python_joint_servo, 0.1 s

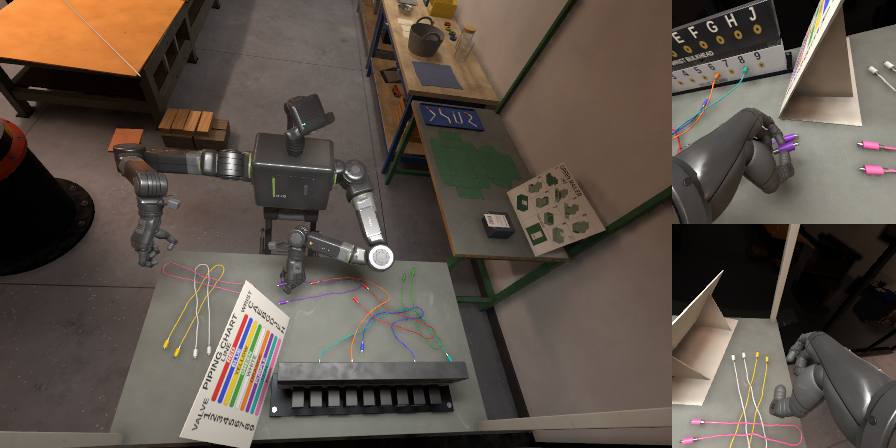R joints 143 93 -111 130 80 -84 74, 369 -367 1169, 17 31 -94, 87 -50 -1, 25, tips 16 19 106, 16 74 108, 6 44 74, -10 40 66, -21 39 60. L joints 73 21 -101 130 27 -96 136, 339 -15 914, 8 -35 -93, -94 -32 5, 1, tips 17 -34 106, 19 -57 107, 6 -45 63, -10 -42 56, -22 -42 51. Torso joints 337. Base. Camera 821 5 2057, -56 14 -81, 3 99 15
right.servo_j([2.488, 1.617, -1.940, 2.260, 1.403, -1.468, 1.284])
right.gripper.move(0.025)
right.move_thumb(0.016, 0.019, 0.106)
right.move_index(0.016, 0.074, 0.108)
right.move_middle(0.006, 0.044, 0.074)
right.move_ring(-0.010, 0.040, 0.066)
right.move_little(-0.021, 0.039, 0.060)
left.servo_j([1.271, 0.371, -1.770, 2.263, 0.474, -1.675, 2.375])
left.gripper.move(0.001)
left.move_thumb(0.017, -0.034, 0.106)
left.move_index(0.019, -0.057, 0.107)
left.move_middle(0.006, -0.045, 0.063)
left.move_ring(-0.010, -0.042, 0.056)
left.move_little(-0.022, -0.042, 0.051)
torso.move(0.337)
base.move(0.000, 0.000, 0.000)

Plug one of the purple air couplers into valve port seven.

right.servo_j([2.488, 1.615, -1.940, 2.261, 1.403, -1.468, 1.286])
right.move_thumb(0.017, 0.019, 0.106)
right.move_index(0.016, 0.074, 0.107)
right.move_little(-0.022, 0.039, 0.059)
left.servo_j([1.271, 0.391, -1.658, 2.245, 0.596, -1.765, 2.441])
left.gripper.move(0.000)
left.move_thumb(0.019, -0.049, 0.098)
left.move_index(0.022, -0.043, 0.099)
left.move_middle(0.006, -0.045, 0.062)
left.move_ring(-0.011, -0.042, 0.057)
left.move_little(-0.021, -0.041, 0.052)
